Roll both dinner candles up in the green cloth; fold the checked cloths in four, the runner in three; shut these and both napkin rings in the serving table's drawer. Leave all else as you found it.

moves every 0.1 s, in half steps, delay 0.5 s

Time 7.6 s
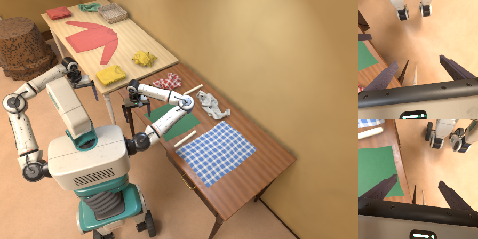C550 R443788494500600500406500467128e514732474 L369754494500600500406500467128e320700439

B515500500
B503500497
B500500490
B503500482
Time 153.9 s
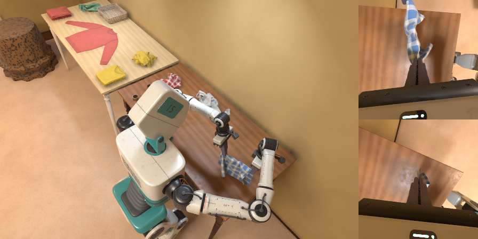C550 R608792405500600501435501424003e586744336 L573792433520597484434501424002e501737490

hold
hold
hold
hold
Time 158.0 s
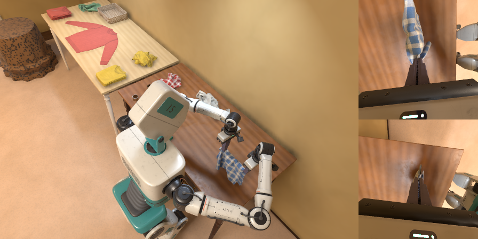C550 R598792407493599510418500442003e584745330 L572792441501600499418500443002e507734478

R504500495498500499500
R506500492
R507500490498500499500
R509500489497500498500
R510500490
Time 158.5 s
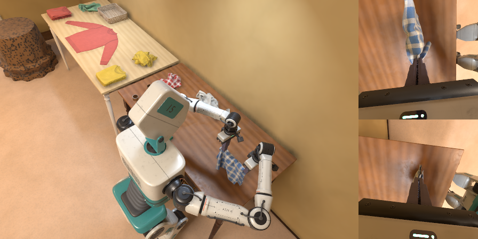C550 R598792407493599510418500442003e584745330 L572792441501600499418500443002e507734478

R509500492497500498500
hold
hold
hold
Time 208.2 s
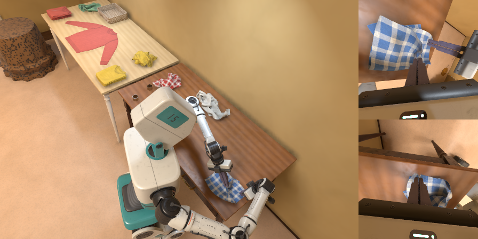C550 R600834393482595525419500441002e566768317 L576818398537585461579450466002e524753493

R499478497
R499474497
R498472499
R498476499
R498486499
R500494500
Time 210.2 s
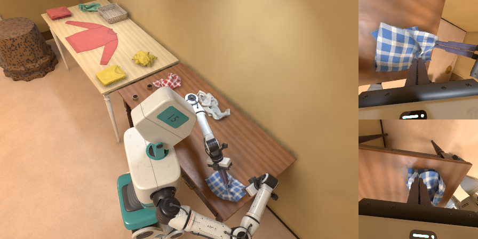C550 R600819392483595525419501442002e566763316 L574813401537585464572449453002e523750495

R506450502501504496500 L492458527519530491500e484458510
R506452500499504496500 L494460525519530491500
R506452502499504496500 L495462523519530491500
R506452502499506496500 L497460522519530493500
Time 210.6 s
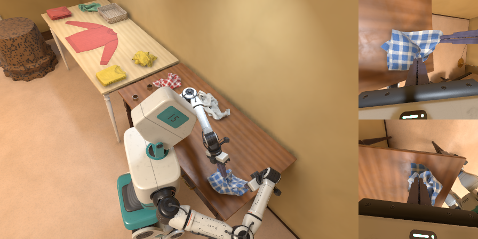C550 R600806393487596525417503444002e567757315 L571803406538587469555452432002e520741498

R506456500500506494500 L501460523519530493500
R509458499500506494500 L505462525517530493500
R514458496500506494500 L512460527516530495500
R516458495500508494500 L518460531518532495500
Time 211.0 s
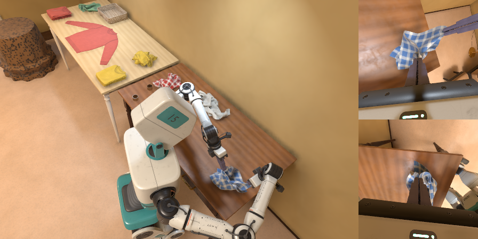C550 R602795393491596525415506447002e568752316 L569794412537589474535460415002e517733500

R517458493501508492500 L523460533518532495500
R518458491499508491500 L526458536516532495500
R521460488498510493500 L528458538516532495500
R523462488500510494500 L532460539518532495500
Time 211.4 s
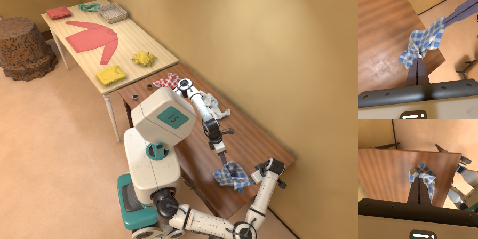C550 R603785393496597525413509451002e568747316 L570786417536590477512471405002e515728501

R523464486501508492500 L534462538518532495500
R524464484501508492500 L534464538516532495500
R524466484501508492500 L533466540516532497500
R523468486501508492500 L533468540516532497500
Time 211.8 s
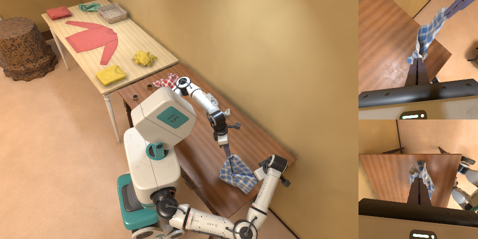C550 R607776391503597525411514456002e568743317 L575777425534592480488483402002e513725502

R521472486501508492500 L532470539516532497500
R519476487501508492500 L528474538516532495500
R519480487500506494500 L524478537516532495500
R516482488500506494500 L521480534516532497500
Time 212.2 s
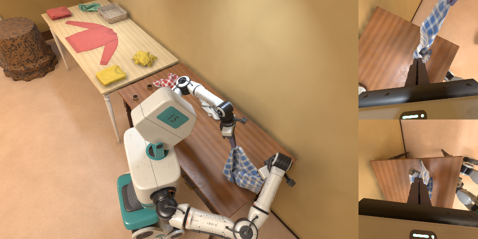C550 R613767388511596525409520463002e567738317 L583767435532593484462497408002e513722500

R514484490502504494500 L519484533516532497500
R511486491502504494500 L515486532514530494500
R511488491502502494500 L513488533515530492500
R511488491502502494500 L512488535515530492500
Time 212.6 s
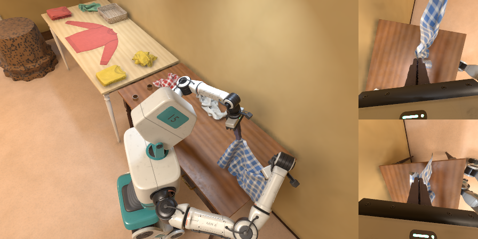C550 R617762385517596524409524467002e567735316 L588762442531594487443507418002e514721499

R512488489 L510488535514530494500
R512490489501502496500 L509490532514530494500
R511490491501502496500 L509490532514530494500
R509490492504502495500 L508490534516530495500
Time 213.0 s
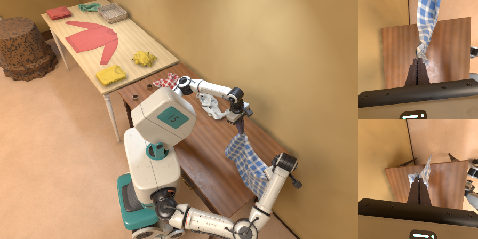C550 R620759383521595524409528470002e566734315 L592759449532594490426518435002e514720498

R509492492504502495500 L506492533516530495500
R509494490501502496500 L504494533516530495500
R509494492501502496500 L502494534516530495500
R509494492501502496500 L502494534516530495500
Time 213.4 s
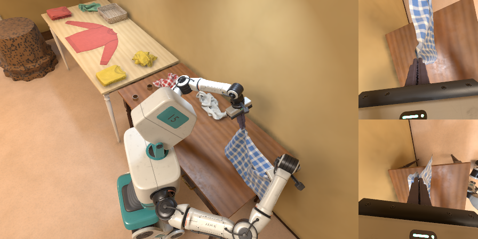C550 R622757380525594525409531472002e566733314 L594756456534594493415528456002e513720500

R507496492501502496500 L500496532516530495500
R507498492501500496500 L499498529516526495500
L500500519509516497500
hold
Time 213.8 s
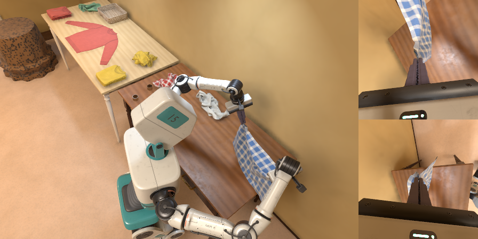C550 R624755379528592526410534473002e565733312 L596755464537593496409535480002e511720502

hold
hold
hold
hold
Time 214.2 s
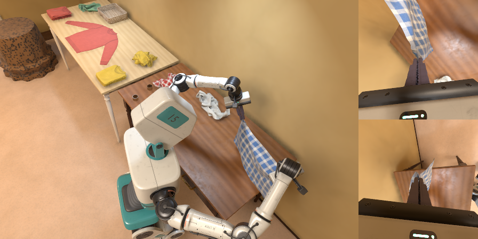C550 R626754377530591527411537474002e565734311 L596754471540592499408540503002e508721505

hold
hold
hold
B500500507
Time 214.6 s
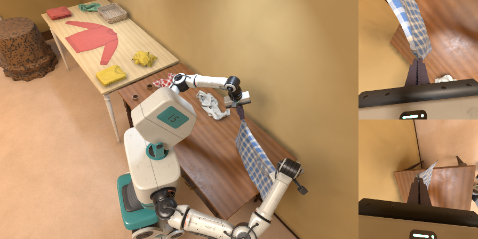C550 R626754377530591527411537474002e565734311 L596754471540592498408540504002e508721505

B500500522
R501498503 L499500504 B500500539
R501498504 L498500506 B500500553
B500500562
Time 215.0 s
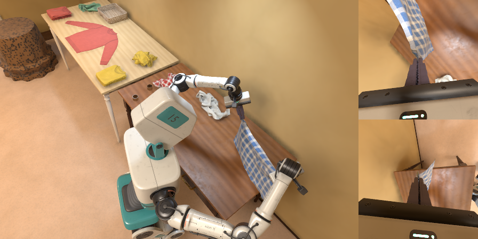C550 R626754377530591527411537474002e565734311 L596754471540592498408540504002e508721505

R499500502 L497500501 B500500566
B500500564
B500500557
B500500545
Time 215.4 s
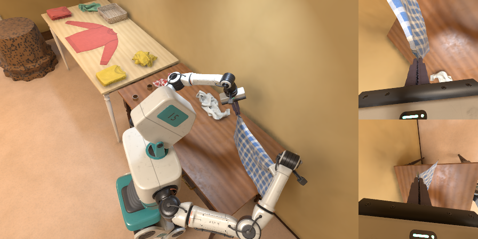C550 R626754390528591530413537467002e569734317 L589754481540592502408540496002e501721508

B500500529
R502500497 L502500497 B500500512
R502500494 L505500496
hold
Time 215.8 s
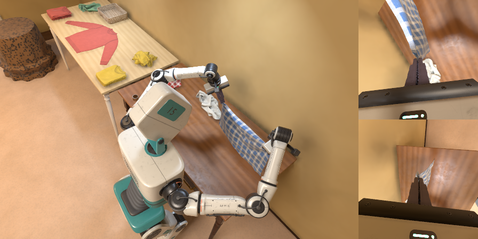C550 R623754423522591534421537451002e582733339 L569754504539592509411540479002e478721513

hold
R499500502500500500500
hold
hold
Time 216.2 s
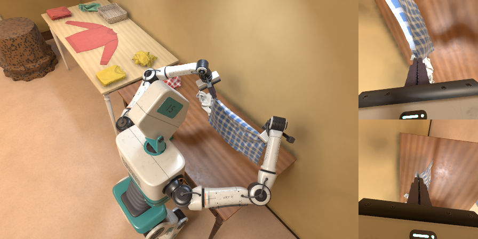C550 R621754434519591536425537445002e586733350 L561754511538592512413540472002e466721514

hold
hold
hold
hold
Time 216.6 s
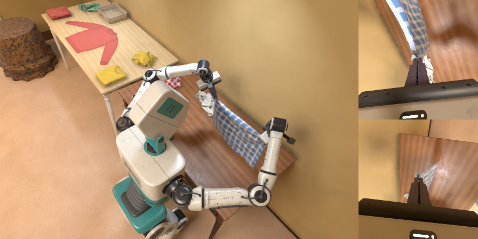C550 R621754433519591536425537446002e586734350 L561754511538592512413540472002e467721514

hold
hold
hold
hold
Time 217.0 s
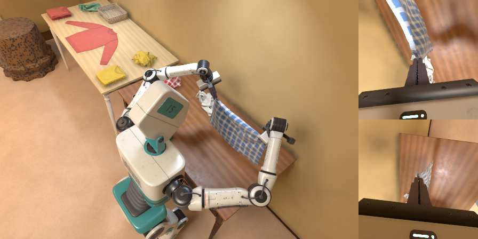C550 R621754433519591536425537446002e586734350 L561754511538592512413540472002e467721514

hold
hold
hold
hold
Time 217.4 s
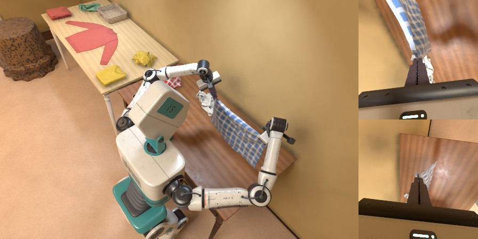C550 R621754433519591536425537446002e586734350 L561754511538592512413540472002e467721514

hold
hold
hold
hold
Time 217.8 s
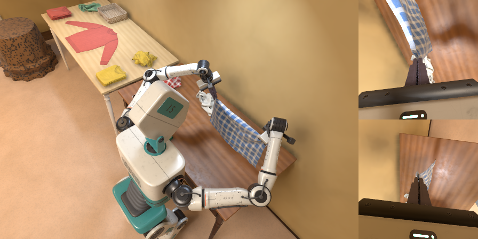C550 R621754433519591536425537446002e586734350 L561754511538592512413540472002e467721514

hold
hold
hold
hold
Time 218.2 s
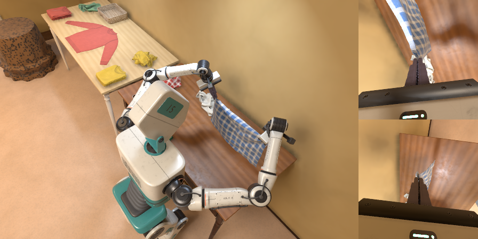C550 R621754433519591536425537446002e586734350 L561754511538592512413540472002e467721514

hold
hold
hold
hold
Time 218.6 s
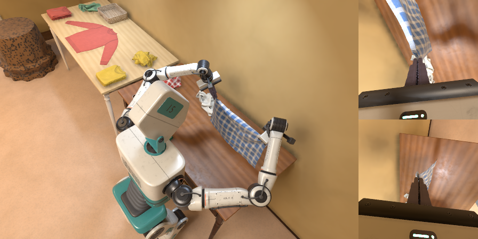C550 R621754433519591536425537446002e586734350 L561754511538592512413540472002e467721514

hold
hold
hold
hold
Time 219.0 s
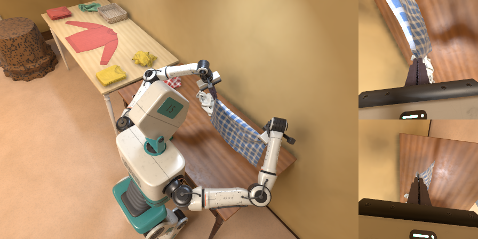C550 R621754433519591536425537446002e586734350 L561754511538592512413540472002e467721514

hold
R515504504501500498500 L507504510501500498500
R527510508 L513510520
R527514508502500497500 L514514521502500497500
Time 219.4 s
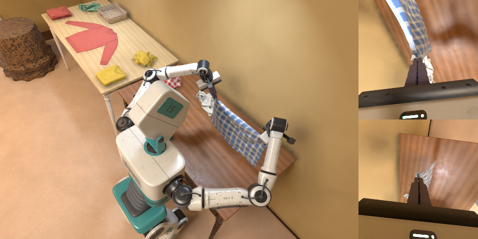C550 R621754433519591536425537446002e586734350 L561754511538592512413540472002e467721514

R522516504 L511516516
R516516499 L504516511502498497500
R508520499501500498500 L502518507
R500522497 L496522502501500498500
R493524492 L491524495
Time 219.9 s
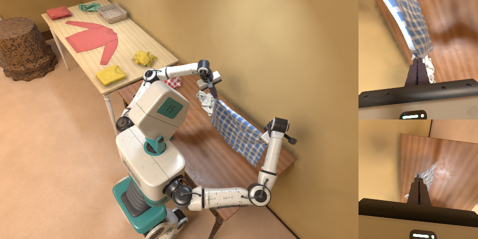C550 R624755434519591537425538446002e586734351 L562755513539591512413540473002e467722514

R487526487 L486526489
R482530484 L480530487
R479534481 L475534483
R476534479 L475536483
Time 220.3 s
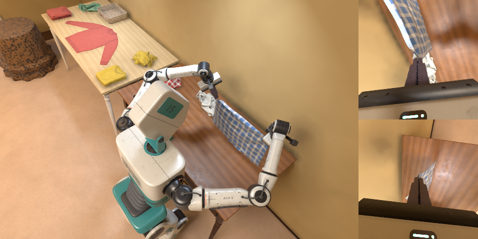C550 R627759435521590538426540446002e587736350 L564759516540590514414543473002e467724515

R474536478 L475536480
R474538478 L473538479497500500500
R473542476 L470542480
R470544474 L467546477498500499500
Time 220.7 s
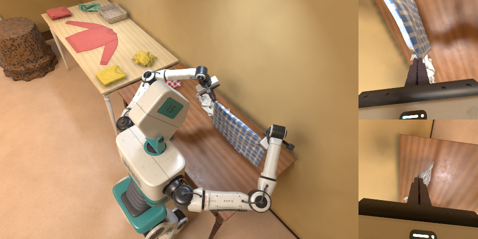C550 R624765433521590538426540446002e587740345 L561765514541590514414543473002e463727517

R466548472 L467548474498500499500
R465550470 L465548473497500498500
R466550469 L462548474496500499500
R465548470 L462550471496500499500
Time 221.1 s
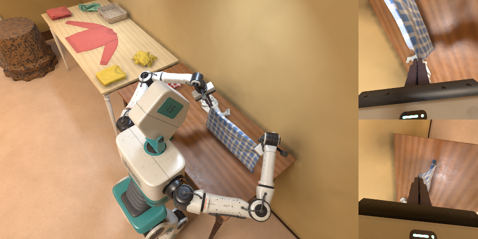C550 R619773429521590538426540446002e586744338 L556773509541590514414543473002e458731520

R463548469 L464550472
R464550468 L464548472498502499500
R465548470 L462546474e468516506
R466546472 L464544475498500499500e472512504
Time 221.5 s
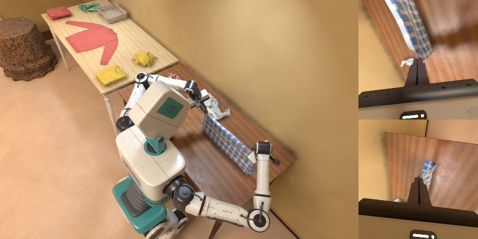C550 R612783423521590538426540446002e584749328 L549783504543590512415544472002e451736523

R466544472 L467544474496500502500
R468544470498500503500 L467544474
R466544469496500505500 L465544473496500505500
R465544470495500504500 L464544475496500505500
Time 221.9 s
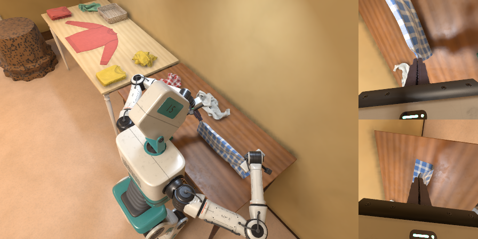C550 R604793417521590538426540446002e580752319 L541793498544589510415545472002e445741524

R465544470495500504500 L464544475496500505500
R465544470494500505500 L464544475497500508500
R465544470495500506500 L464542472497500508500
R468542470495500506500 L465540473495502506500
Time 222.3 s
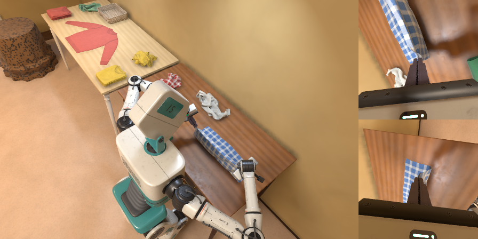C550 R597803411520590538426540446002e576753312 L533803492544590508415544472002e440744525

R468540470494500505500 L466540476495502506500
R468538473494500505500 L468538476495500506500
R471536475494500505500 L471534478496500505500
R474532478496500505500 L473530479496500505500e494504501
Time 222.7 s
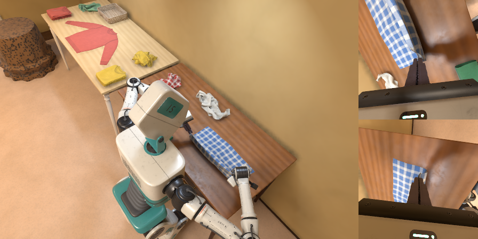C550 R589812405517592535424535445002e573754307 L526813486540591506413540471002e437748525

R477526480496500505500 L475524483496500505500e496506499
R479522481 L478520486e500508497
R482518484496498502500 L483518487498496503500
R484516485 L483516487496490502500
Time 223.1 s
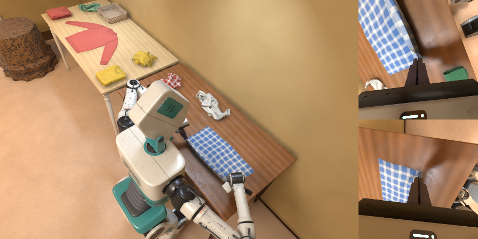C550 R582821400513594532423530444002e570754303 L518821480536593502411535470002e435752525

R487514487 L486514489494486501500
R489512489 L486512492494484501500
R490508490 L488508493494484501500
R492506491 L490506493494484501500
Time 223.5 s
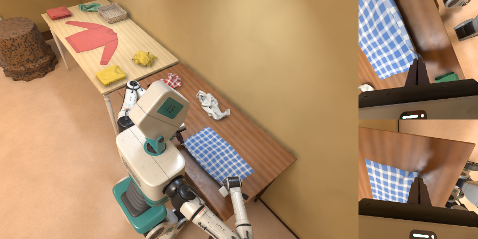C550 R577827395510595530422526443002e568754300 L513827476534594500410532469002e434753525

L495502496497490500500
hold
hold
hold
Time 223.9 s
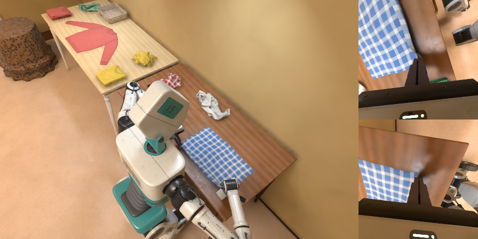C550 R573830393509595529423526442002e566754298 L510830473533594499414530458002e433756525

hold
R500500500500500500526 L499500502500500500526
hold
hold
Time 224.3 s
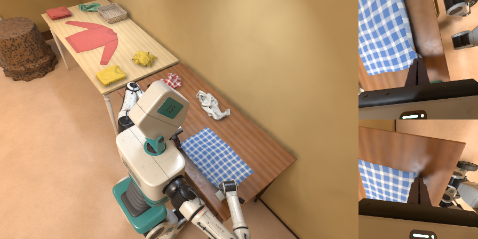C550 R572831392509595529423525442002e566753298 L509831472533594500417529453002e433757525

L500500500
hold
R500500500
hold
R495500496498500503500 L496500495498500503500
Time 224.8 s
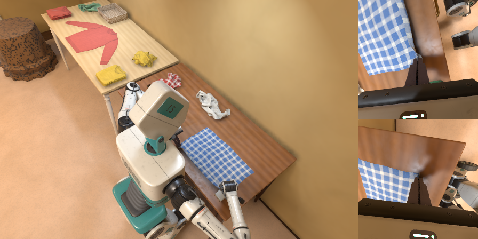C550 R572831392509595529423526442002e566753298 L509831473533594500417529453010e433757525

R487500490495500506500 L489500489495500506500
R481498485494498508500 L483498487494500508500
R479496484494498508500 L478496483493502510500
R481496485494500508500 L479496484493502510500
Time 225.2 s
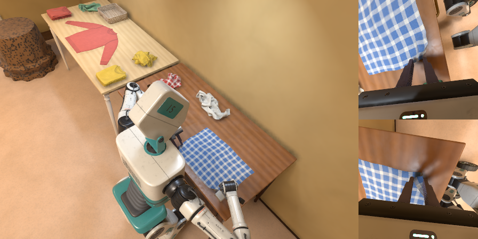C550 R572831392509595529423525442028e566753298 L509831473533594500417529453028e433757525

R486494489494500508500 L486494489494502508500
R494486495494500508500 L494486498495500506500
R503476502495500506500 L502476507496500505500
R509464505496498505500 L507466513498500503500
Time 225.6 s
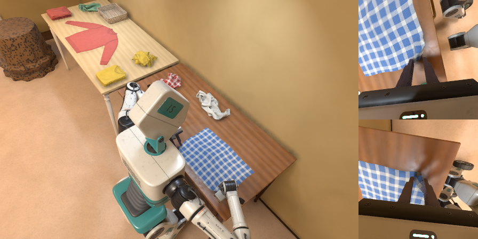C550 R570831390506596526422521441028e565753298 L506831471529596497416524452028e433756525

R511456506498498503500 L512458517
R511458506498500503500 L514458518499500502500
R509466505496500502500 L515466519498500503500
R509478505497492500500 L518476516498494503500e509482502
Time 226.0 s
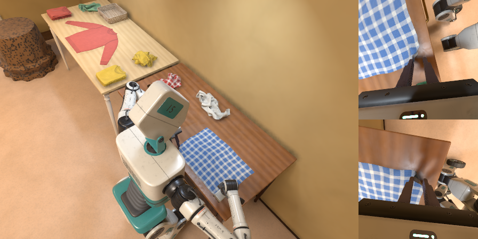C550 R567829387500598522421514440028e566753298 L503829469523597492414517452028e433755525

R508486503498486499503 L519484515499486502503
R506488502497484498500 L519488515500480500500
R506488502497482498504 L521488516499480502500
R508490503497480498500 L522490517499480502500
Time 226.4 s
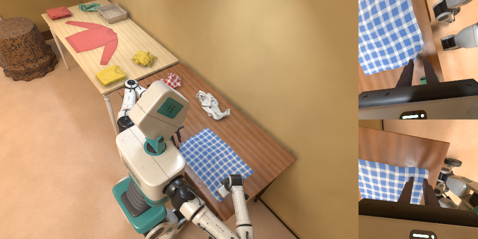C550 R569820389497598520421510439028e568753300 L506820472522597491414515452028e432751525

R508490503497480498500e511494511 L522490517499478502500
R506490502497478498500 L524490518499476502500
R506490502498478496500 L524490518499474502503
R506492502498478496500 L527492518499474502500
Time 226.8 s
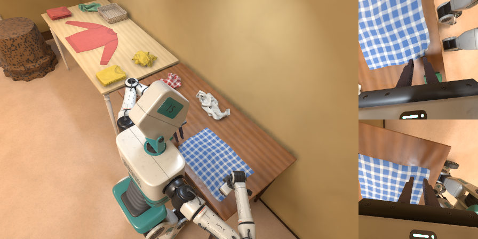C550 R571816389496598517427509433028e570753303 L509816475521597491418513444028e434748525

R507494500497476498503 L527492518500474500500
R506494502497474498500 L527494521500472500500
R504494501498474496505 L527494521497472500500
R504494501498472496500 L530494520497470500500
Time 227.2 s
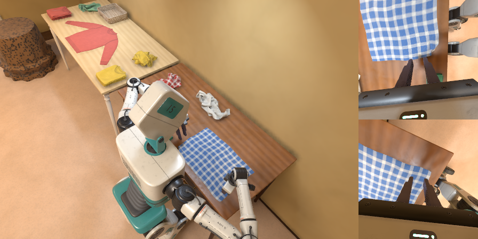C550 R572814390495599514438508422032e572752305 L514814479521598494428511431031e438747525

R504494501495472496505 L533494520500470500503e528490496
R504496501495472496500 L534496521500470500500e525488497
R506498499498472496500 L533498523498468499504
R503496500498470496500 L534496521498466499500
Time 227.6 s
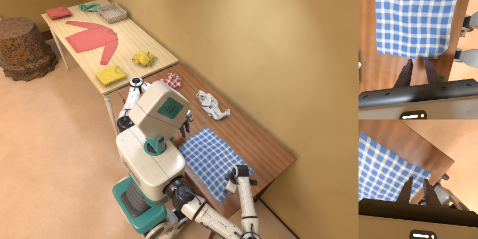C550 R574812390495599512454508412032e574753308 L520812483521598497444510418034e442747525

R503496500497468498500 L537496521500466497500
R504500498497468498500 L537498524500466497500
R503500500497470498503 L536500522498468496500
R500500500498482499500 L523500513498480499500
